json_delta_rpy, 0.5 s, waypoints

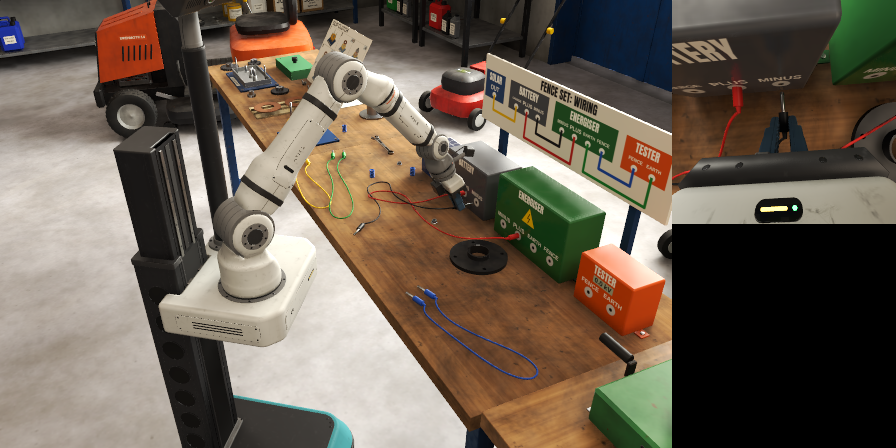R 510 467 904, 33 25 -91, 61 -80 0, 13. Base. Camera 608 -1095 1801, -24 82 -53, 96 26 -5

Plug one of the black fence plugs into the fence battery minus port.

{"arm": {"position": {"x": 18.8, "y": 13.4, "z": -0.9}, "rotation": {"roll": 0.3, "pitch": 0.0, "yaw": 0.2}, "grip": 0.00}, "base": {"forward": 0.2, "left": 0.0, "turn_left": 0.0}}
